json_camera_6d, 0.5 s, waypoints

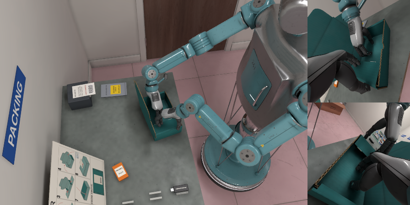R 13 52 1394, -6 57 82, 27 80 -54, 38, tips 16 21 124, 22 74 125, 4 75 125. L 73 108 1292, 1 70 72, 94 23 -24, 70, tips 14 -5 124, 21 -87 125, 5 -93 126. Base. Camera 1211, -2 -55 -84
{"right": {"position": [0.013, 0.052, 1.394], "rotation": [0.960, -0.191, 0.205, 0.273, 0.796, -0.541], "gripper": 0.038, "thumb": [0.016, 0.021, 0.124], "index": [0.022, 0.074, 0.125], "middle": [0.004, 0.075, 0.125]}, "left": {"position": [0.073, 0.108, 1.292], "rotation": [0.331, -0.681, 0.653, 0.943, 0.228, -0.240], "gripper": 0.070, "thumb": [0.014, -0.005, 0.124], "index": [0.021, -0.087, 0.125], "middle": [0.005, -0.093, 0.126]}, "base": [0.000, 0.000, 0.000]}

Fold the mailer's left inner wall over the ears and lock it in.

{"right": {"position": [0.013, 0.060, 1.408], "rotation": [0.961, -0.177, 0.211, 0.265, 0.800, -0.538], "gripper": 0.040, "thumb": [0.015, 0.020, 0.125], "index": [0.022, 0.075, 0.126], "middle": [0.004, 0.075, 0.125]}, "left": {"position": [0.073, 0.119, 1.305], "rotation": [0.303, -0.706, 0.640, 0.945, 0.139, -0.295], "gripper": 0.046, "thumb": [0.015, -0.019, 0.124], "index": [0.021, -0.078, 0.125], "middle": [0.004, -0.092, 0.125]}, "base": [0.000, 0.000, 0.000]}
